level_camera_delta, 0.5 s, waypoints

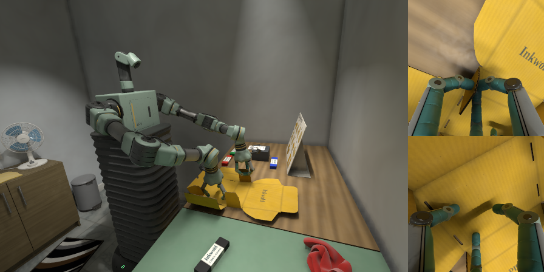R 23 538 828, 11 96 25, 98 -14 12, 70, tips 0 -42 145, 37 21 145, -38 22 145. L 197 509 934, 17 98 -9, 56 -17 -81, 0, tips 0 7 132, 10 -6 132, -5 -2 132. Base. Camera 561, -2 28 96, 100 7 0

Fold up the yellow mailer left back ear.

R495517499501500501510t500495502i500500500m490499503 L465487517491500481508t500485487i480513481m520510481 B500500500
